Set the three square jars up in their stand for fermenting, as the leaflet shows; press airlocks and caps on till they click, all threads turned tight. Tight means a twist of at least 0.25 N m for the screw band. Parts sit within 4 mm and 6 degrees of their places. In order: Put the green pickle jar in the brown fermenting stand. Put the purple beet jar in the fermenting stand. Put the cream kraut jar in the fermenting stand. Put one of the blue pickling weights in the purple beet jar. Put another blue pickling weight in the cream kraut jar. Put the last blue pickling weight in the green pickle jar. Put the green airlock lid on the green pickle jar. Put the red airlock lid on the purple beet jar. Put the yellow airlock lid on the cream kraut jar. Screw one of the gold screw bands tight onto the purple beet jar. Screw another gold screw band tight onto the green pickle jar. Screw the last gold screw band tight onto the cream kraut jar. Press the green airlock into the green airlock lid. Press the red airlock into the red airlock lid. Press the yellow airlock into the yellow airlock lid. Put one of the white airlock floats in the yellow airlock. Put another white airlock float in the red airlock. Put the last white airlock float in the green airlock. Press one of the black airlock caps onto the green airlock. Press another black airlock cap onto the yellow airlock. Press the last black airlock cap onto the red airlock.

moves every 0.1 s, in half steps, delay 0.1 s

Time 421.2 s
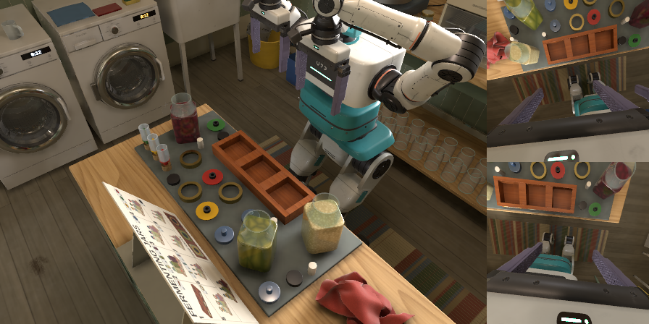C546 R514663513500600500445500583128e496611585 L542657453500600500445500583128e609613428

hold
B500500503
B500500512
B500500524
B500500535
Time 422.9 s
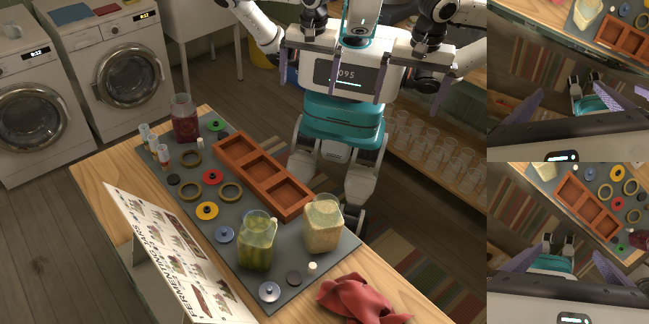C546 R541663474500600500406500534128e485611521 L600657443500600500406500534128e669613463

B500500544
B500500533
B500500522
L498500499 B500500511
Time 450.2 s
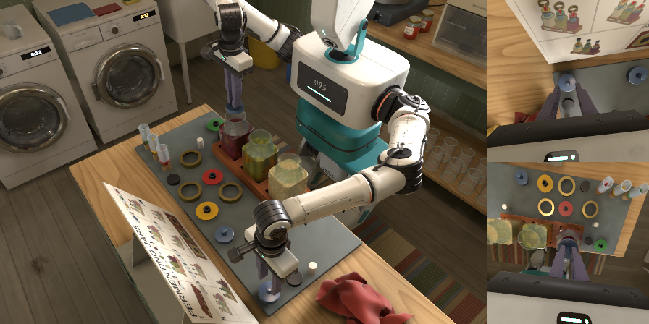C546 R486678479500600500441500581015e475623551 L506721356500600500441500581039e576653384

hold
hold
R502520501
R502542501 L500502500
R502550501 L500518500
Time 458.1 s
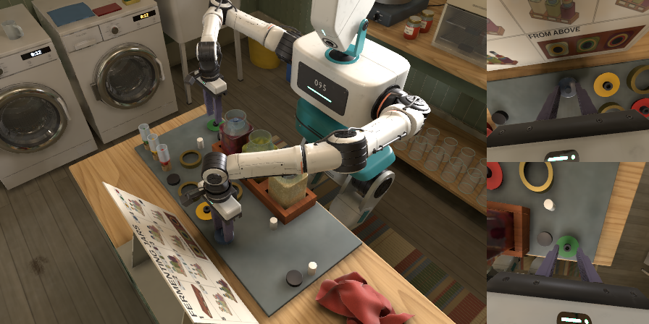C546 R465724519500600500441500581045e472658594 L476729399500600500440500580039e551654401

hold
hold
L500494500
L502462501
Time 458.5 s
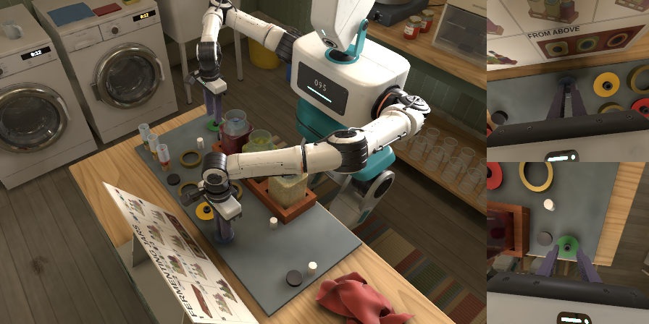C546 R465724519500600500441500581045e472658594 L476729399500600500440500580014e551654401

L502424505
L511398523
L520390544
L532398563
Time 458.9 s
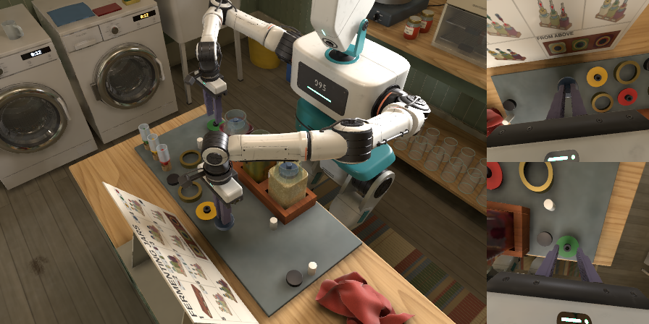C546 R465724519500600500441500581045e472658594 L478712402499600500440500580014e553648402

L541412581e530436511
L545426591e531440514
L550434597e529448515
L551438600e525452518
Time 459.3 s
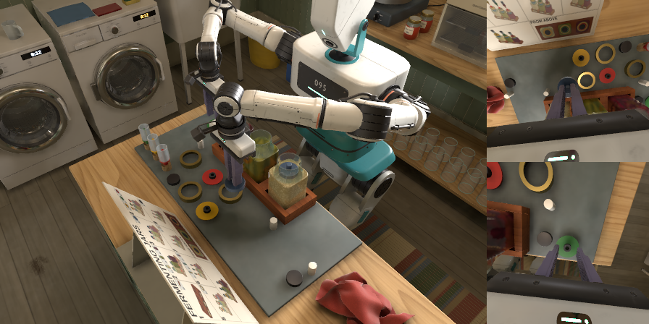C546 R465724519500600500441500581045e472658594 L487694420499600499440500580014e560634404

L551440600e521454523
L550442601e518456528
L548448601e514460533
L541472585
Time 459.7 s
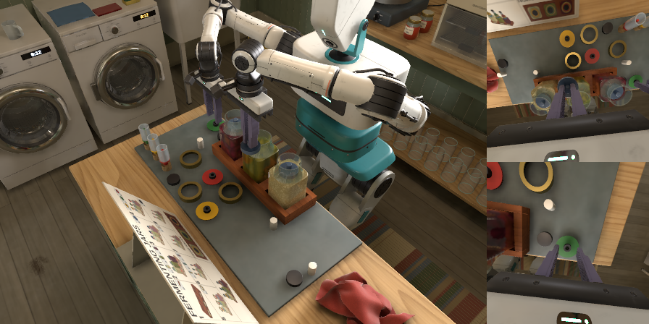C546 R465724519500600500441500581045e472658594 L498680442499600499440500580014e565623409

L533498567
L518506538
hold
hold
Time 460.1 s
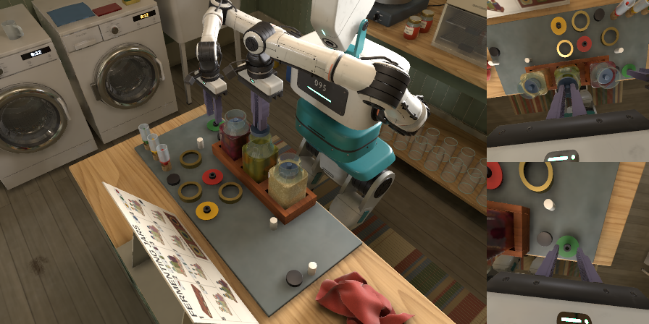C546 R465724519500600500441500581045e472658594 L504679454500600500440500580014e567619413

hold
hold
L500520500
R500502500 L500542500
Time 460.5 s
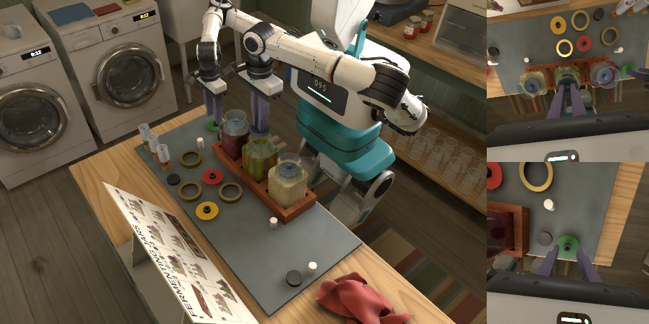C546 R465724519500600500441500581045e472658594 L504681454500600500440500580014e567620413

R503516499 L501550498
R503530499 L501550498e495510492
R502534501 L500554500e494510493
R500528500 L499552502
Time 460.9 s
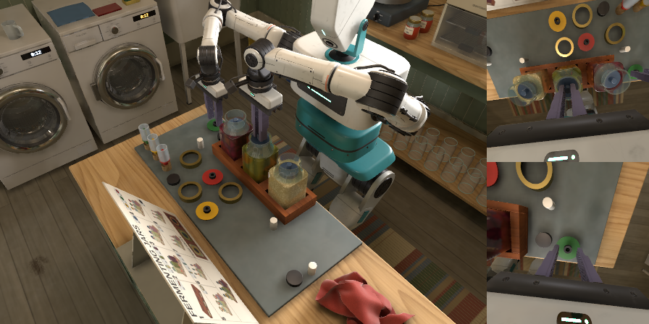C546 R466728519500600500441500581045e472659594 L504691454500600500440500580014e566622411

R500518500 L500532500
R500506500
hold
hold
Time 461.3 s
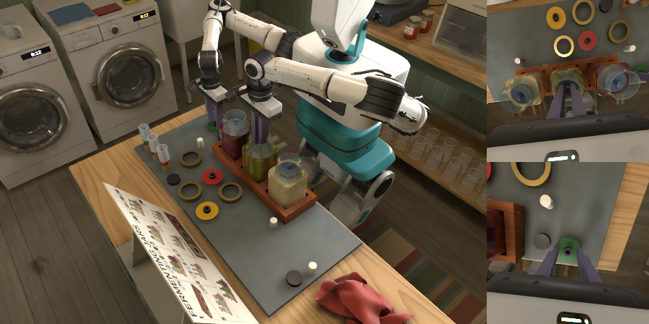C546 R466731519500600500441500581045e472660594 L504696454500600500440500580014e565624409

R500500500500500500460 L500502500500502500510
R500500500500500500460
R500500500500500500460
R500500500500500500460
R500500500500500500478
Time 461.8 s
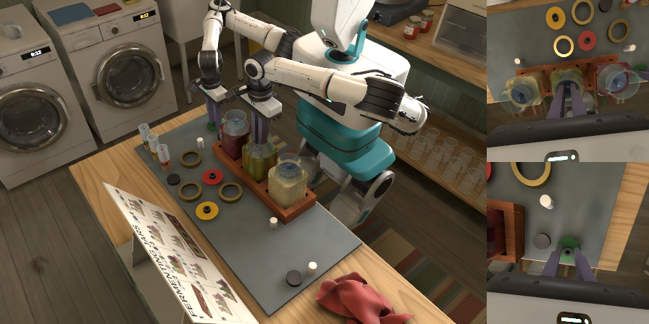C546 R466731519500600500441500581022e472660594 L504696454500600500441500581018e565624409

hold
R500492500 L500494500
R500462500 L500468500
R500426500e504478499 L501438498
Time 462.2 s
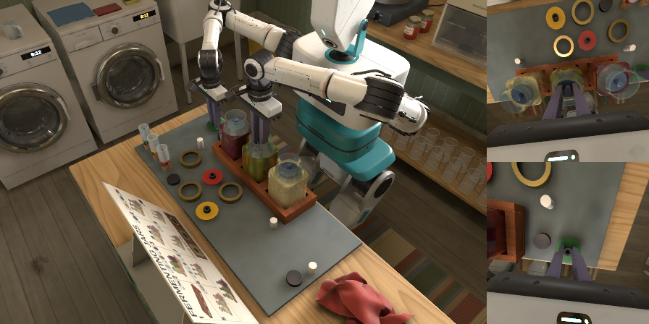C546 R466730519500600500441500581021e472660594 L504695454500600500441500581024e565624409

R500396500e506464496 L506418485
R501382498e504456489 L509418465
R507378488 L517444430
R516382474 L525476398e549506454
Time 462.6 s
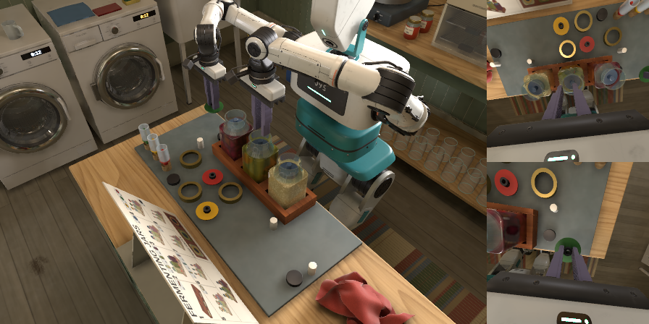C546 R466706519500600499441500581021e473654593 L506678449500600500441499581024e569620410

R531396450 L531496381e555516448
R544414427 L532502378e555522448
R553442409 L530504377e549526452
R559464398 L530504379e545526459
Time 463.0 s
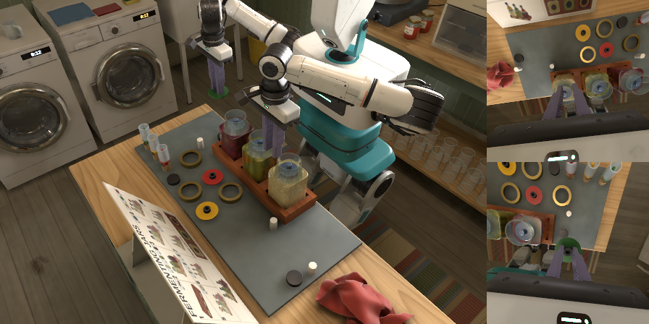C546 R473685506500600500441499581021e472639581 L512677423500600501441499581024e581623399

R562476395 L527504393
R563478391e513450396 L522502412
R563480391e521454395 L514502450
R563482393e528462393
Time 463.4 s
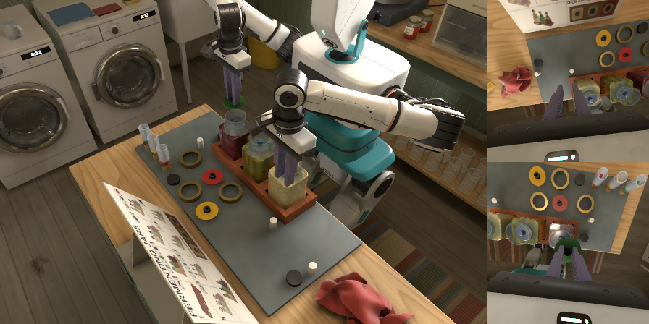C546 R487679483500600501441499581021e474626558 L518678401500600501441499581024e589629391

R563486393e533472393 L500500500
R560492394e538482397
R549510412e531494415
R536526437
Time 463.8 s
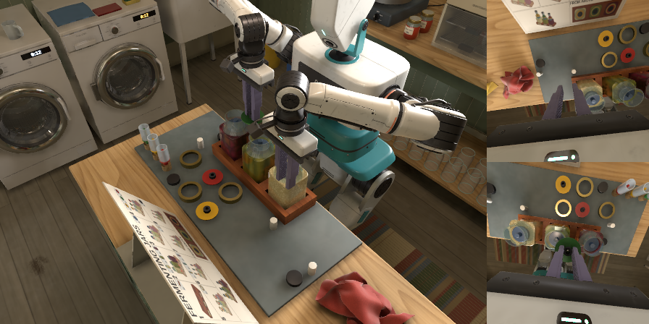C546 R501677460500600501441499581021e481619534 L518678400500600500441500581024e590629391

R517522466
hold
hold
hold
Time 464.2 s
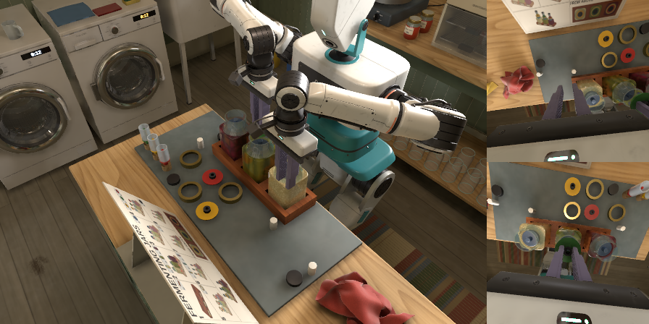C546 R504680454500600500441500581021e484619526 L518678400500600500441500581024e590629391

R500522500
R502542501
R499542502
R499530502
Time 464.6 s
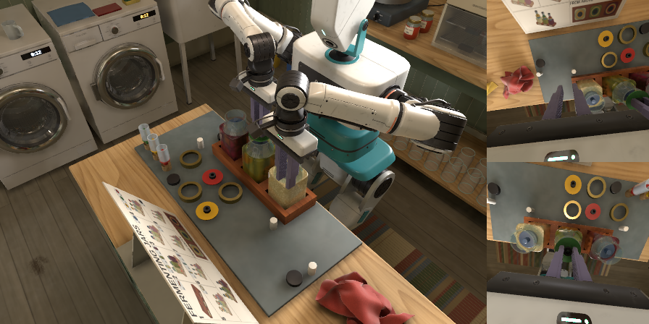C546 R504686454500600500441500581021e482621526 L518678400500600500441500581024e590629391

R500516500
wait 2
R500504500
R500504500500500500511
hold
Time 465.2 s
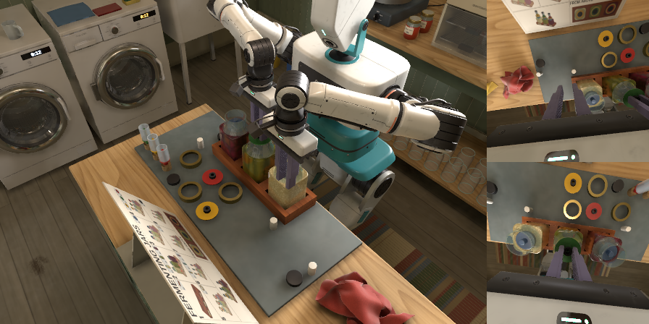C546 R504688454500600500441500581021e481622526 L518678401500600500441500581024e590629391

hold
hold
R500496500
R494468500e509488503
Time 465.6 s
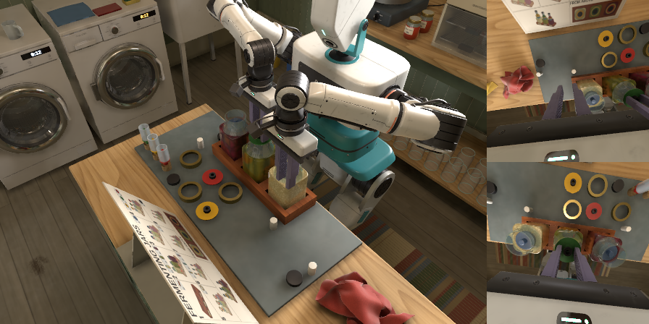C546 R504689454500600500441500581032e481622526 L518678400500600500441500581024e590629391

R481444499e512484509
R444462501e494500511
R406500502500500500514e474520514
R387536501e464534512
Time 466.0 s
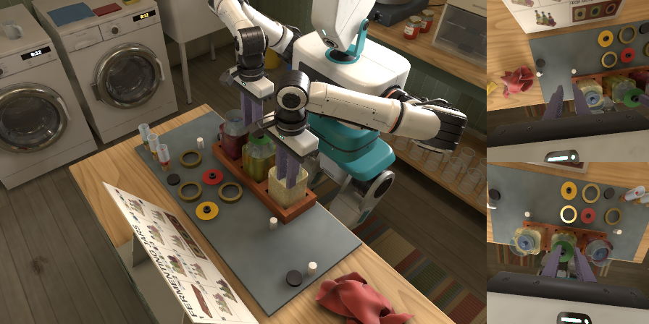C546 R496681454500600500441500581032e482621527 L518678401500600500441500581024e590629391

R389558500e462542510
R402578500e463546508 L500500500
R416594501e466548505
R440610501e468550501
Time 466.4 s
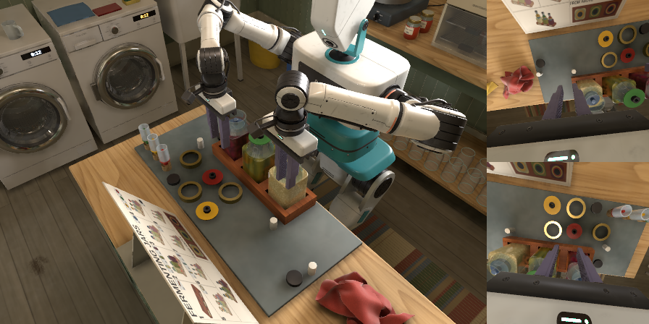C546 R473695454501600500441500581046e473630529 L518678400500600500441500581024e590629391

R460618500e471550498
R481608499
R494590500
R500552500
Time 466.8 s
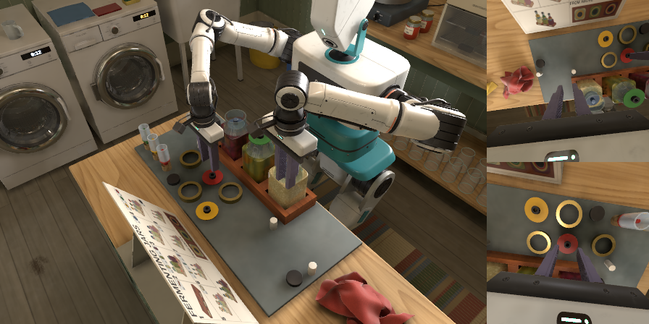C546 R465720454500600500441500581046e467641529 L518678400500600500441500581024e590629391

hold
hold
hold
R501516498
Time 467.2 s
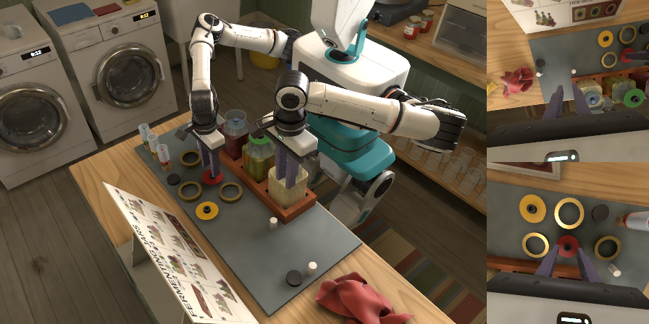C546 R465724454500600500441500581046e466644529 L518678401500600500441500581024e590629391

R503530499
R503536499
R502530501500498500460
R500518500500498500460
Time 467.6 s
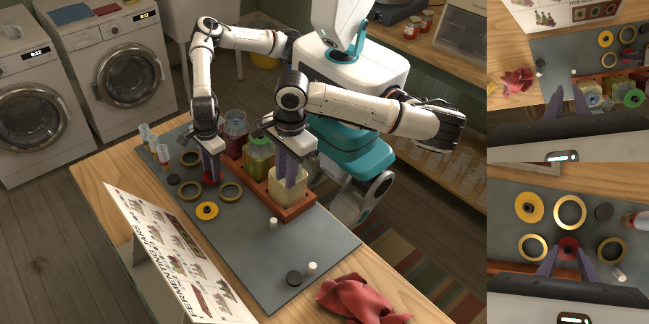C546 R466730454500600500441500581046e465646528 L518678400500600500441500581024e590629391

R498506499500500500460
R500500500
R500498500500500500469
hold
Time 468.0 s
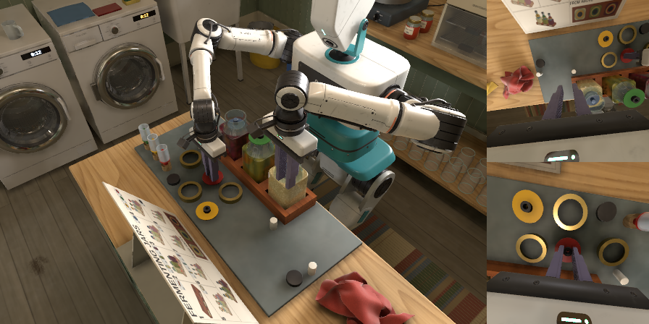C546 R466731454500600500440500580021e465647527 L518678400500600500441500581024e590629391

R500494500
R500462500
R500424500e513462511
R500396500e518452509
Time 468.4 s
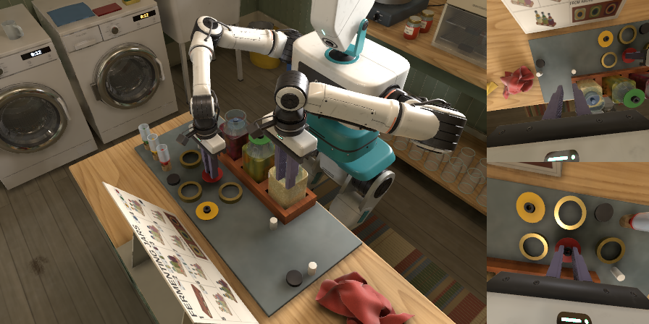C546 R465725454500600500440500580021e465646528 L518678400500600500441500581024e590629391

R502382501e521452506
R503376503e524452505
R507376509e526454505
R523386525e524454522
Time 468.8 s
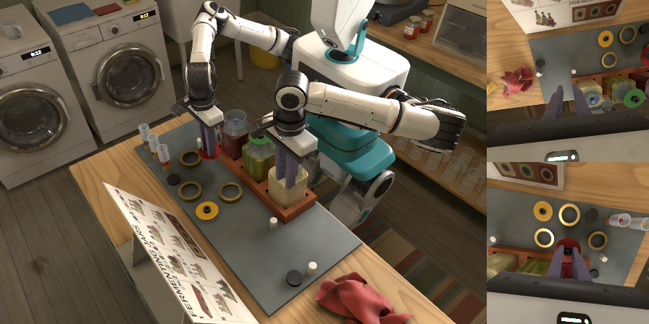C546 R466699455500600500440500580021e470635530 L518678400500600500441500581024e590629391

R540402547e521456542
R557432572e512464566
R568462587e506474581
R567488584e503486578
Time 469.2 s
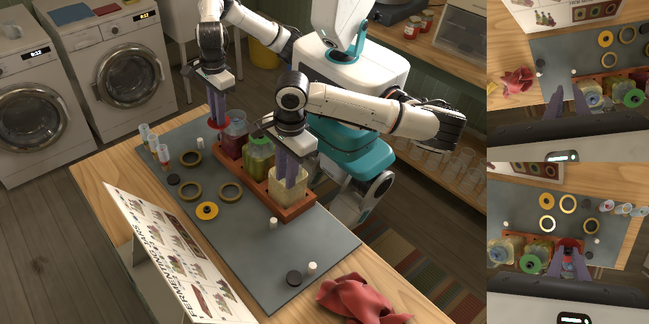C546 R476681467499600499440500580021e474626539 L518678400500600500441500581024e590629391

R557500570e503494563
R534504540
hold
hold
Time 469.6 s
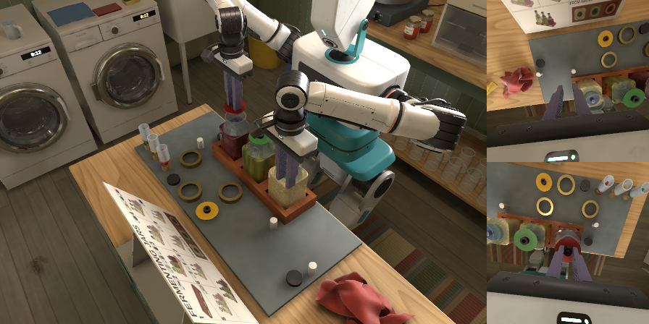C546 R486680479499600500440500580021e475623553 L518678401500600500441500581024e590629391

hold
hold
R500500500
R500512500 L485512505497500501521
R500534500 L458534515497500503500
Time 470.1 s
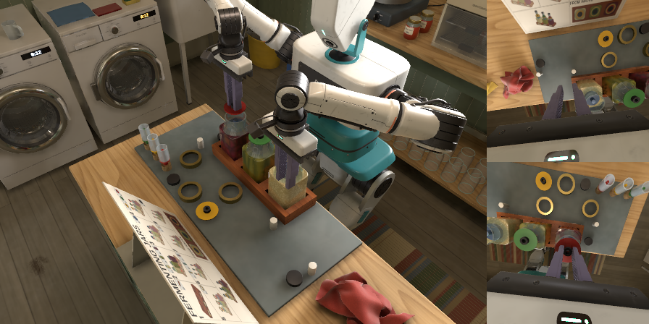C546 R486680479500600500440500580021e475623552 L518678401500600500441500581024e590629391

R499544502 L433556525497500503500
R498536499 L417568529496498505500
R500522500 L409574533495500509500e431516519
L407576532495500509500e429518525
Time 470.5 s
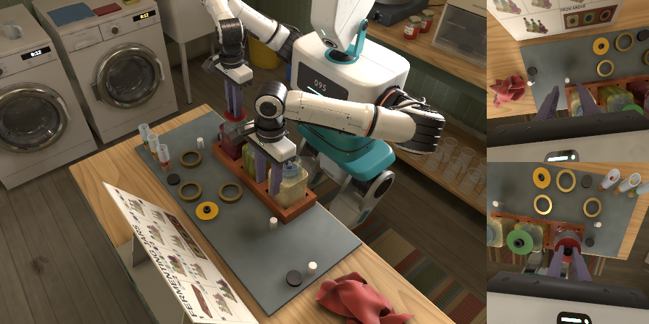C546 R486688479500600500440500580021e473626553 L505689405498600498441501580045e579632393

L407576534495500509500
L407576534495500509500
L407576534495500509500
L405576531495500509500
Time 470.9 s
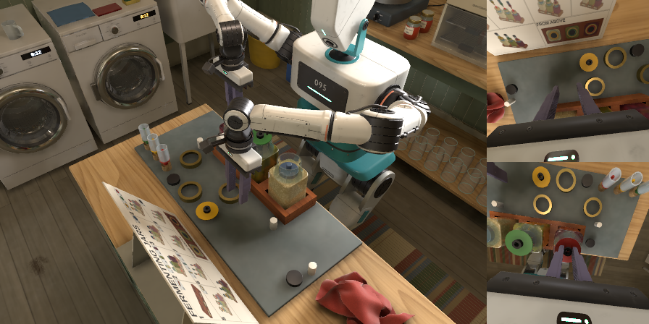C546 R486688479500600500440500580021e472626553 L484706413493600494441501580045e562638399

L412572530495500509500
L424562527497500509500
L446542519497500508500
L474518507
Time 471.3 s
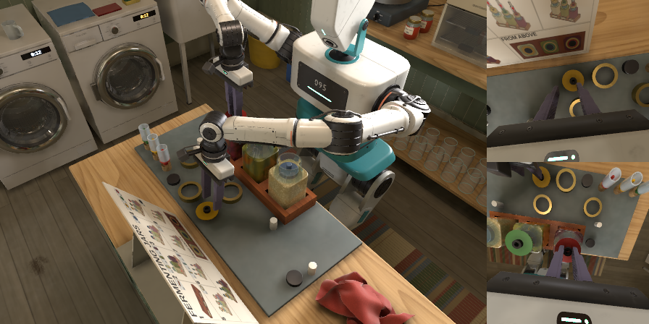C546 R486688479500600500440500580021e472626553 L466721419488599490440501580045e547648409

L494502500
hold
hold
hold
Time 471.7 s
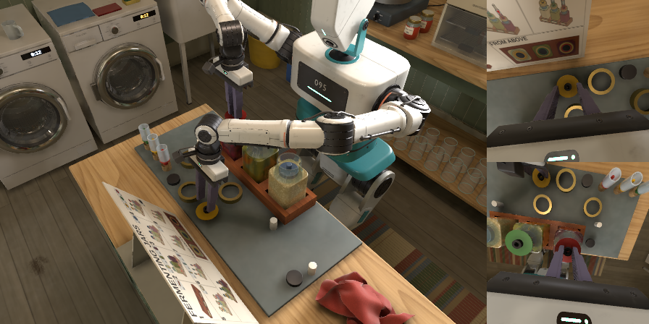C546 R486688479500600500440500580021e472626553 L463723420486599490440500580045e545650411

R500504500500500500511
hold
hold
hold
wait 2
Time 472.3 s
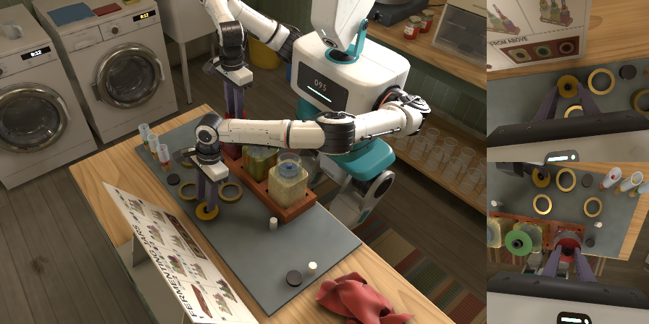C546 R486689479500600500440500580032e472626553 L463723420486598490440500580045e545650411

R498496499 L500502500
R494470500 L498516499
R482446498500500500540 L501530498
R448470496500500500540e503498499 L500532500
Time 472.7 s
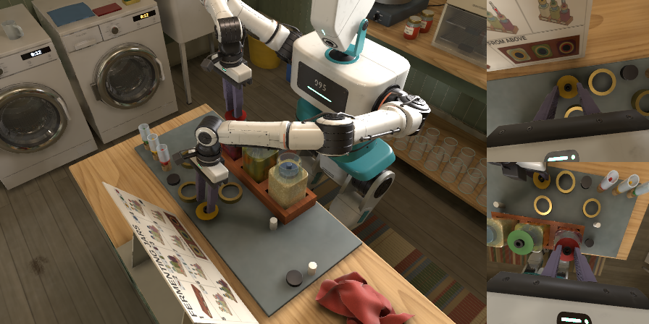C546 R485684479500600500440500580042e473626553 L463726420486599490440500580045e545650411

R414512492500500500540e487518500 L500528500500500500460
R396548492500500500527e476534495 L500520500500500500460
R397568490 L498508499500500500460
R403582490
